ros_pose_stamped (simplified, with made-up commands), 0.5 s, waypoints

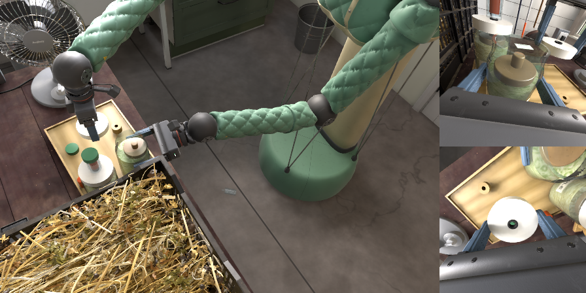R 1034 41 931, 0 0 -100, 13 99 0, 87. L 952 148 883, 98 -10 -18, -11 -99 -1, 91. Base. Camera 1040 751 1771, -30 -48 -82, -89 44 6
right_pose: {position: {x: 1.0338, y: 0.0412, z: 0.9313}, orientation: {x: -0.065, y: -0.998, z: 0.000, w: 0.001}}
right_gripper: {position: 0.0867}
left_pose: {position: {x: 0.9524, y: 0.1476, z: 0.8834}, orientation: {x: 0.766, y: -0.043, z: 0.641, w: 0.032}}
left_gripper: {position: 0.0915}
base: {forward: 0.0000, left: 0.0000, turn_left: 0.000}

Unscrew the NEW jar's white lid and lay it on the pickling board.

right_pose: {position: {x: 1.0301, y: 0.0283, z: 0.8292}, orientation: {x: -0.037, y: -0.999, z: 0.002, w: -0.002}}
right_gripper: {position: 0.0738}
left_pose: {position: {x: 0.9526, y: 0.1480, z: 0.8830}, orientation: {x: 0.766, y: -0.044, z: 0.641, w: 0.031}}
left_gripper: {position: 0.0779}
base: {forward: -0.0006, left: 0.0001, turn_left: 0.000}
